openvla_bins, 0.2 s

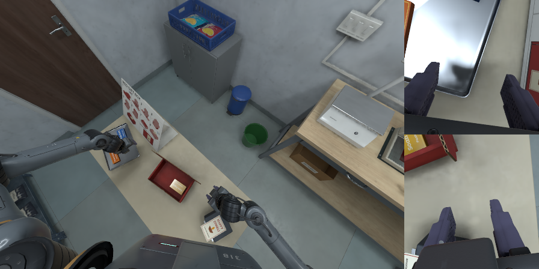R 53 299 692, -25 13 96, 68 -69 27, 45. L -463 78 849, -13 15 98, 80 -57 19, 76. Base. Head 9 69. Camera 916, 0 -36 -93

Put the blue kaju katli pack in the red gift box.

128 128 128 128 128 128 122 102 105 142 131 128 138 206 128 128 128 128 128
